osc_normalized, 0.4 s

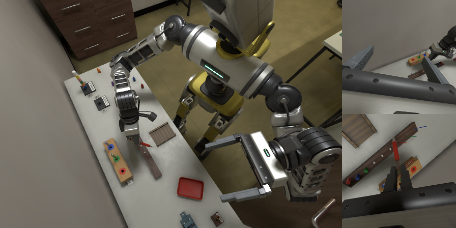R 435 -93 961, 25 30 -92, 53 75 39, 9. L 383 189 1244, 77 -56 -31, -63 -71 -30, 110. Base. Camera 499 133 1634, -34 -27 -90, -67 74 3

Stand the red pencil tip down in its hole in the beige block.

[0.502, 0.105, 0.035, -0.338, -0.362, 0.548, 1.00, 0.000, 0.000, 0.000, 0.000, 0.000, 0.000, -1.00, 0.000, 0.000, 0.000]
